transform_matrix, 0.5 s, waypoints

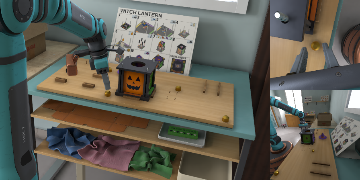R 624 -6 69, 11 -23 -97, -90 -44 0, 35. Camera -422 -457 607, 86 27 -44, 33 -94 7
matrix: 0.428 -0.897 0.110 0.624 -0.868 -0.442 -0.227 -0.006 0.252 0.002 -0.968 0.069; gripper: 0.035

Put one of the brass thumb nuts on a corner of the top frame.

matrix: 0.339 -0.937 0.086 0.624 -0.906 -0.350 -0.237 -0.006 0.252 0.003 -0.968 0.035
